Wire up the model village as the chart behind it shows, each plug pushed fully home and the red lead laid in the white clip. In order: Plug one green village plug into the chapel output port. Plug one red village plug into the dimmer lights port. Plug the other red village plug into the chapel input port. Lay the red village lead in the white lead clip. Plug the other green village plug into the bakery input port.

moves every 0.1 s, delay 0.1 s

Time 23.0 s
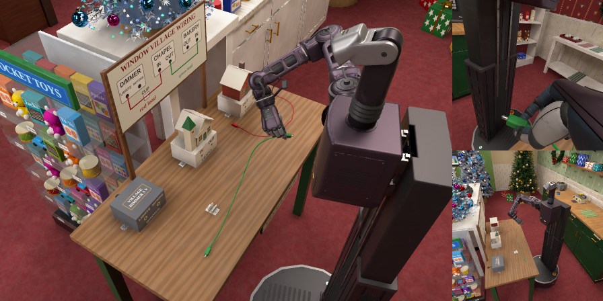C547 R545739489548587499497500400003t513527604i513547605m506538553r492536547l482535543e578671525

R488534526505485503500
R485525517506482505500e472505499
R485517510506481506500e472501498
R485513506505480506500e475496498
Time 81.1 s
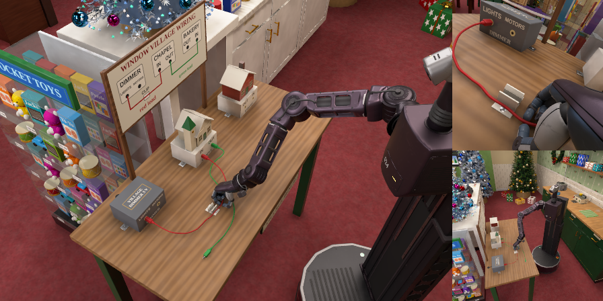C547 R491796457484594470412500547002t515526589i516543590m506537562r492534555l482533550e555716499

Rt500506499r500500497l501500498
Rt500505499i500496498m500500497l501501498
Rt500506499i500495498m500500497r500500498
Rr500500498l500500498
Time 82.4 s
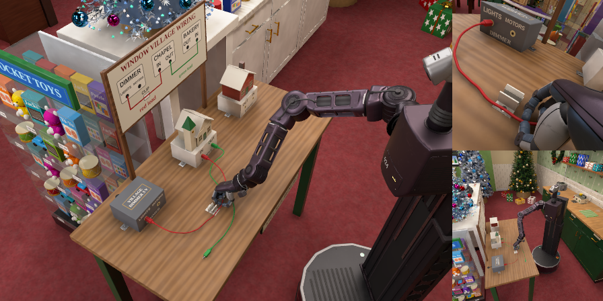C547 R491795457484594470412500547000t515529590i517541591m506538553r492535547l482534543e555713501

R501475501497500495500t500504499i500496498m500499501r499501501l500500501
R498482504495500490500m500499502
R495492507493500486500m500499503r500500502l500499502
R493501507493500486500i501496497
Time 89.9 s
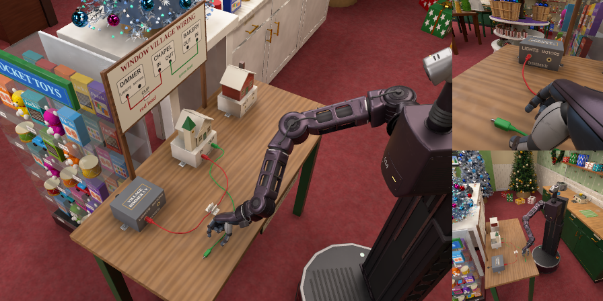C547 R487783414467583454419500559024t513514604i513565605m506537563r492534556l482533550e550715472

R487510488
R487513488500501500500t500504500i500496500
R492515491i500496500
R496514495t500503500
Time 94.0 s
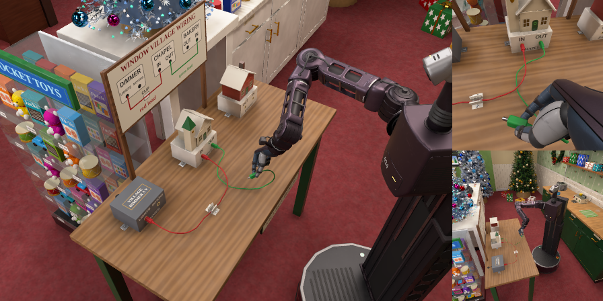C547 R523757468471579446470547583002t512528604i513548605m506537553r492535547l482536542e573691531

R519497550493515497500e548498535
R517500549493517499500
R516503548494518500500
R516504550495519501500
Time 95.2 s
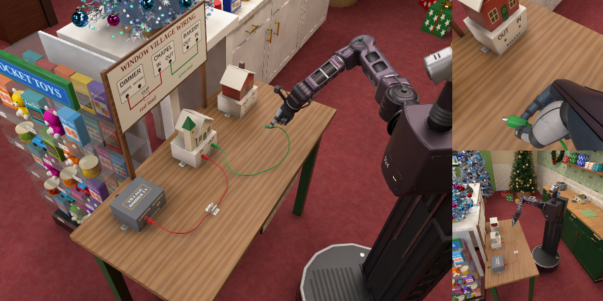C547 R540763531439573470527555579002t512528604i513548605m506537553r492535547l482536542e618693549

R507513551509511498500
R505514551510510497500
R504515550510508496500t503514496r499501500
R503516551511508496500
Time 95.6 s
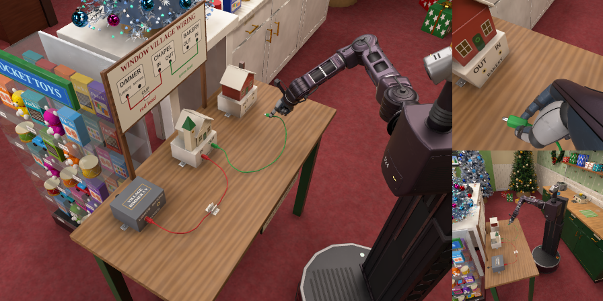C547 R542768550438577485539546580002t512528604i513548605m506537553r492535547l482536542e618693549

R500517550512507496500
R498518549513507496500
R494520548513506496500
R491521546514506496500
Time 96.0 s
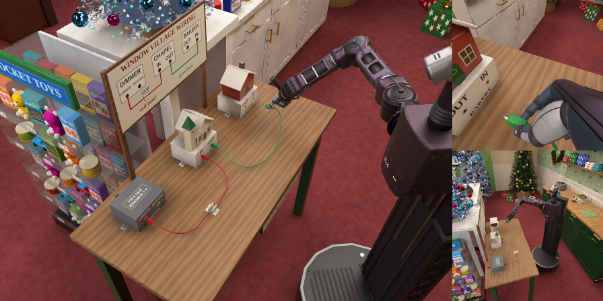C547 R543776574443582506550529582002t513528605i513549605m506537553r491536547l481536542e608696548

R487519536512504497500
R486516524510503498500
R490509511
R496503502
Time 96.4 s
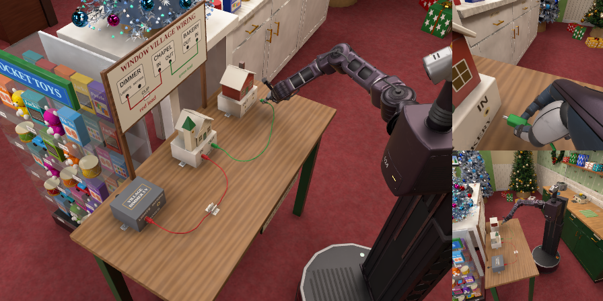C547 R538784589447582521555515582002t513528605i513549605m506537553r491536547l481536542e596701543

R500499498501500500500t500514495
hold
hold
hold
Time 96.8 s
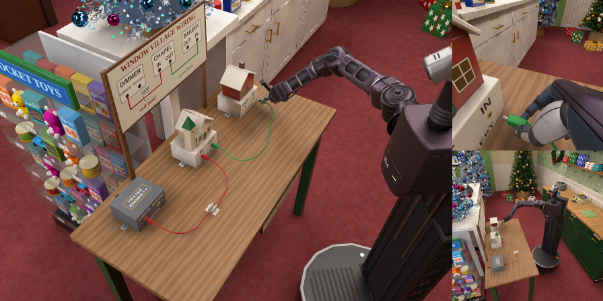C547 R538784589447582522555514582002t513528604i513549605m506537553r491536547l481536542e596701543

R498500499
R496499500500499500500
R495499501
R496499501500499500500
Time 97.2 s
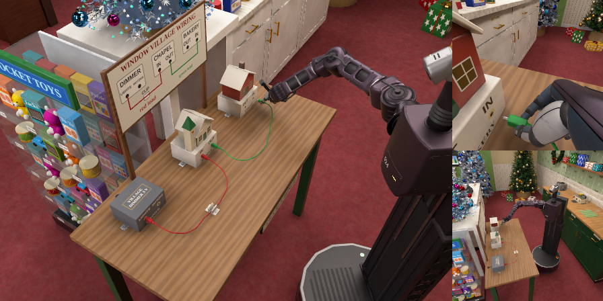C547 R537784589447582521555514583002t512528604i513549605m506537553r491536547l481536542e595702543

R497499501
R497499501500499500500
R497499501500499500500
R498499500
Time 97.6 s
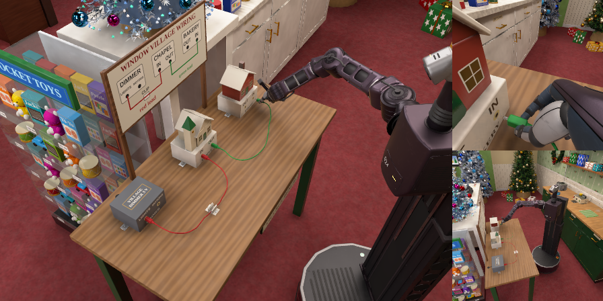C547 R535784590447582521554514583002t512528604i513549605m506537553r491536547l481536542e594702542

R499499500500499499500
R499499500
R498499501
R497499501
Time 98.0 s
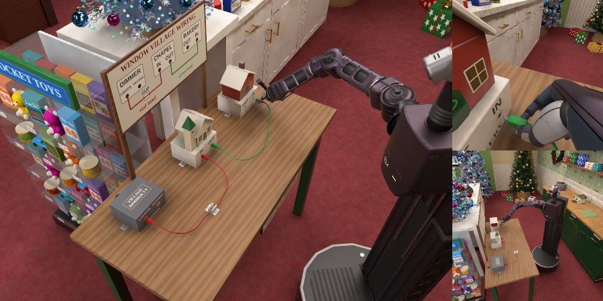C547 R534784591447583520553514584002t512528604i513549605m506537553r491536547l481536542e593703542

R497499501
R497499501
R497499501
R497500500
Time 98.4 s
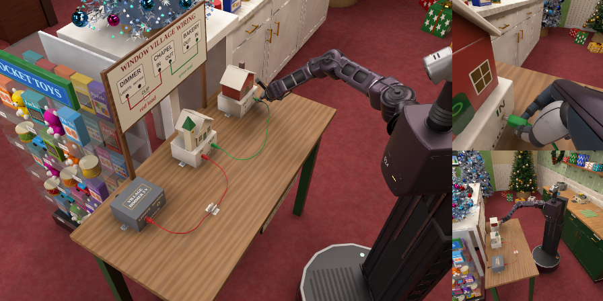C547 R533784592447583520553513584002t512529604i513549605m506537553r491536547l481536542e592703541

R497500500
hold
hold
Rt504513495
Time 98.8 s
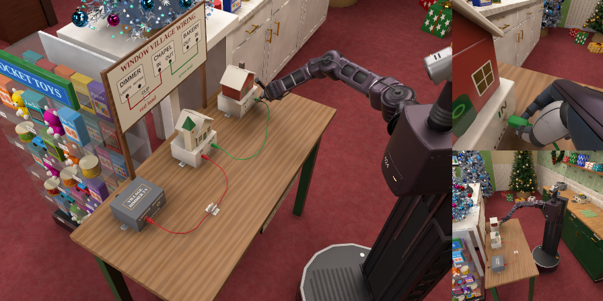C547 R533784592448583520553513584002t511529604i513549605m506537553r491536547l481536542e591704541

hold
Rt504520492i504479490
Rt504524489i505475487
R498499499t504525489
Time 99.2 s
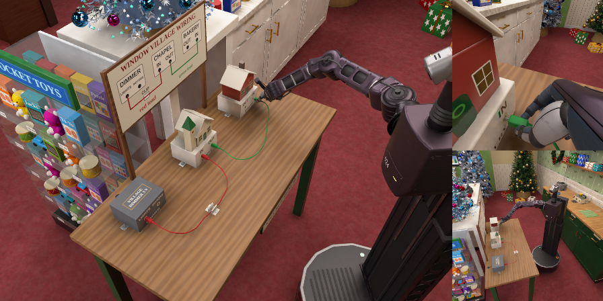C547 R533784592448583520553513584001t512529604i513549605m506537553r491536547l481536542e591704541

R497499500500501500500t505525489i505475487
R495499500500503501500
R494499500500503501500e490501495
R494500499500502500500
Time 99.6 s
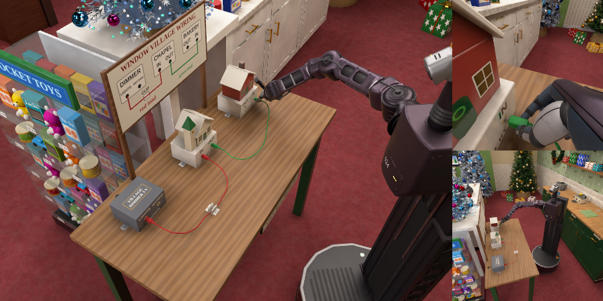C547 R532784592448583521555514582001t511529604i513548605m506537553r491536547l481536542e589704540

R495500499500501500500
R496500499
hold
hold
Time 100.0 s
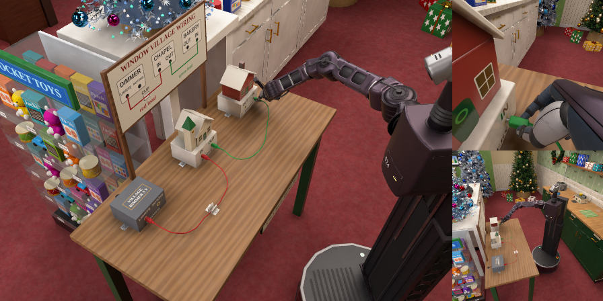C547 R532784592448583522557514581001t510529604i513548605m506537553r491536547l481536542e589704540

R495500499500502500500
R495500499500505500500
R493499499500505500500t508524489
R493499500500503501500
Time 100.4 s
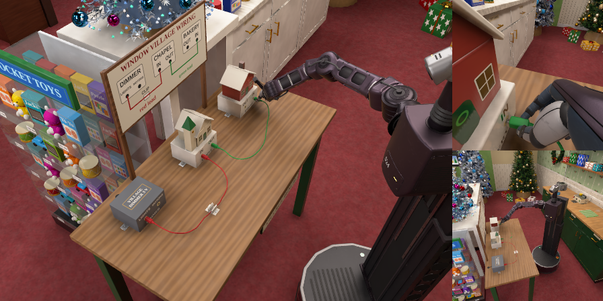C547 R532784593449583524559513579001t510530604i513549605m506537553r491536547l481536542e587704539

R492500500500501501500
R492502500500501501500
hold
R493501500t510523490
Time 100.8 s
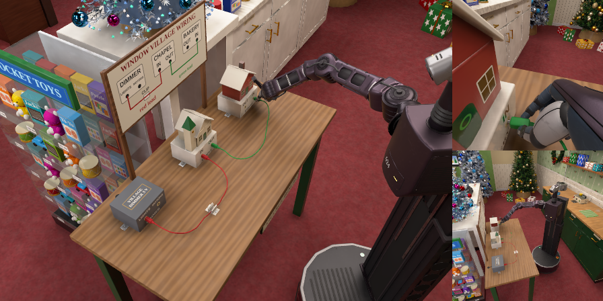C547 R532784593450583526562514577000t509530603i513549605m506537553r491536547l481536542e586705538

hold
hold
R493500499500504500500t512524490i506473486
R492501498500507500500t512524489
R492501497500506501500
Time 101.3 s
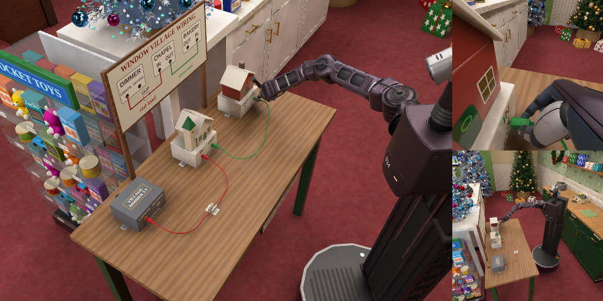C547 R531784593452583528566513574000t509531603i513549605m506537553r491536547l481536542e584706537

R492501498
R495499500
R496498501
R496499501
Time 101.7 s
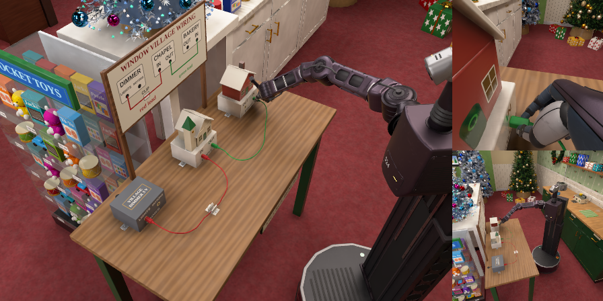C547 R530784592452583529568514572000t511530603i513549605m506537553r491536547l481536542e583706536

R496501501
hold
R495502500
R495501500500500500500
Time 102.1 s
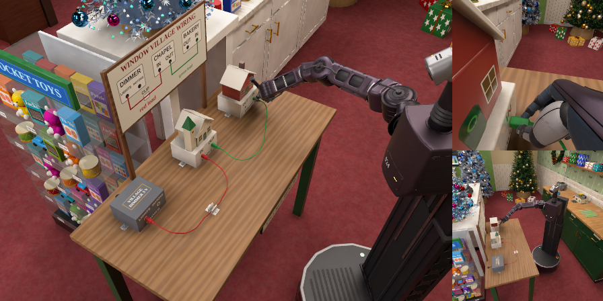C547 R531784593452583529568514572000t510530603i513549605m506537553r491536547l481536542e583707536

R495500499
Rt512525489
hold
hold
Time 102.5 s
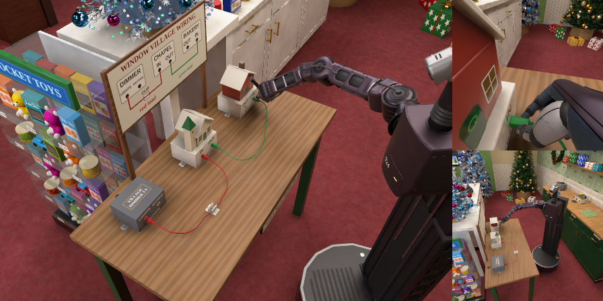C547 R531784593452583529568514572000t511530603i513549605m506537553r491536547l481536542e583706536

R498500499500494500500
R501500499500488500500
R504500498500484501500
R505500497500485501500
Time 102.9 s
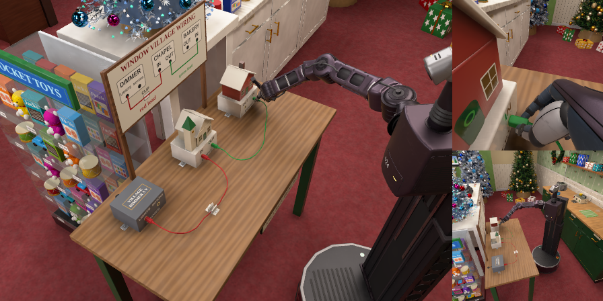C547 R531784592449583523558514581001t514530604i513549605m506537553r491536547l481536542e588704539

R504500497500490500500
R503499498t505525488
hold
hold
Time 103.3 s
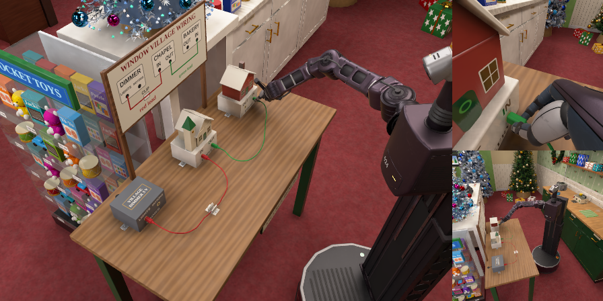C547 R532784592447583518550514585001t518529604i513548605m506537553r491536547l481536542e591703541

R502499499500500501500t501520492i504480490
Rt500507498i501493498
R503499499501501501500t500499500i500501500
Rt501497500i500503500
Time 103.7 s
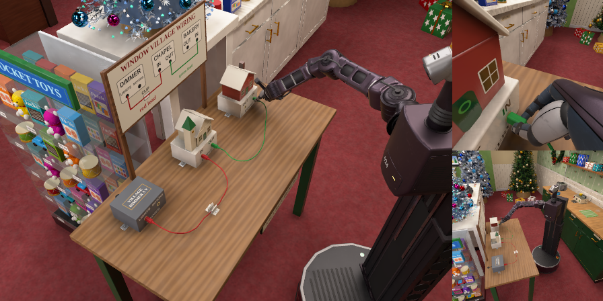C547 R532784592446582518550514586003t517528605i513549606m506537553r491536547l481536542e591703541

R502499499t501495500i500505500
R501498499t498483499i500517499m500500502r500499504l500499503
R501494499499500499500t496473500i499527500m500499506r500499503l501498504
R502487498t496477500m499500506r500498506l501498505
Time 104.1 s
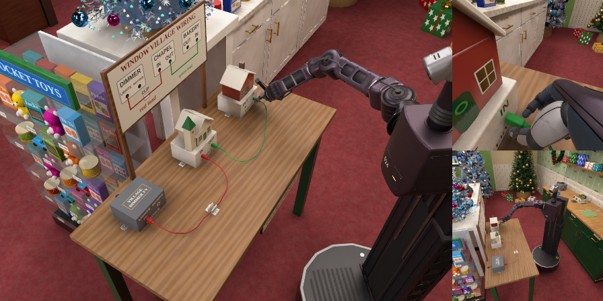C547 R532784592446582519550514585025t516514605i513565606m506537555r491535549l482535545e592702541

R508476498t497486500m499500505r500500503l500499502
R515466498m500500504r500501503l500500501
R523462499r500500502l500500501
R527464498t499500500m500500502r500500502
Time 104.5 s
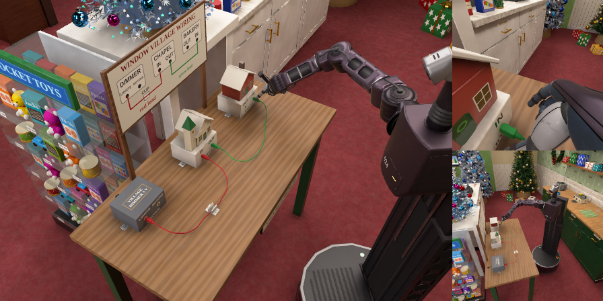C547 R536774591447583518551514585045t514500605i512578605m505537561r491535553l482534547e599698545

R530466498
R530469498r500500501l500500501
R527474498r500499501l500500501
R522480498
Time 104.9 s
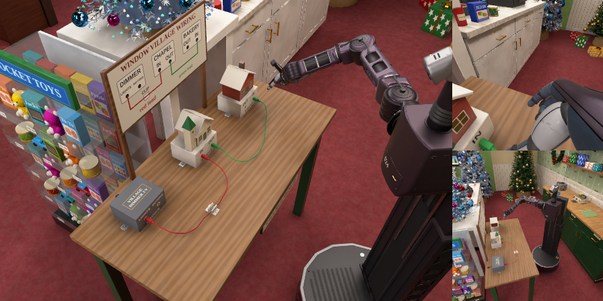C547 R549759591446582518551514585045t513500605i512578605m505537562r491535555l482533549e621693549

R512489499l501500501e517503499
Re507503500
hold
R500500499
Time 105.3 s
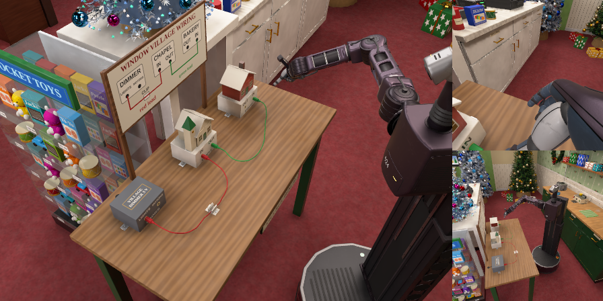C547 R552757591447583518550514585045t513500605i512578605m505537562r491534555l482533549e625693549

hold
hold
hold
hold
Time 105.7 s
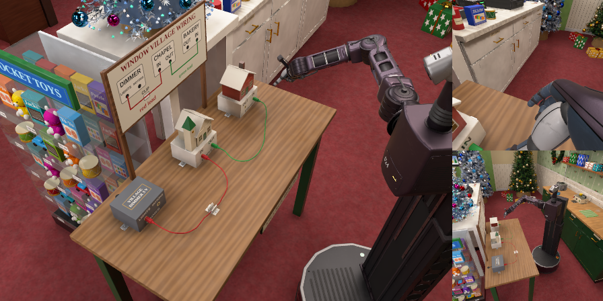C547 R553757591446583518550514585045t513500605i512578605m505537562r491534555l482533549e625693549

hold
hold
hold
hold
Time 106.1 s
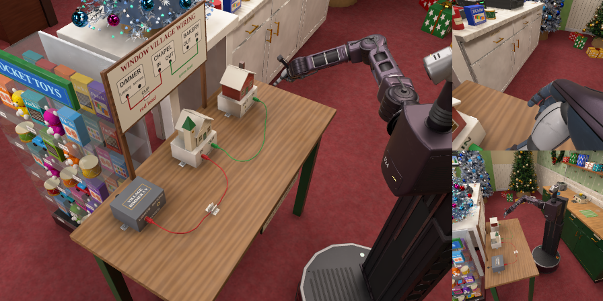C547 R553757591446583518550514585045t513500605i512578605m505537562r491534555l482533549e625693549

hold
hold
hold
hold
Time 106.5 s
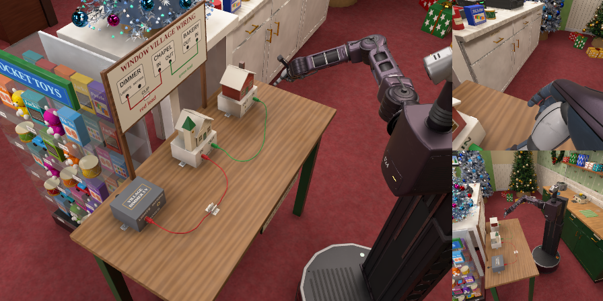C547 R553757591446583518550514585045t513500605i512578605m505537562r491534555l482533549e625693549

done
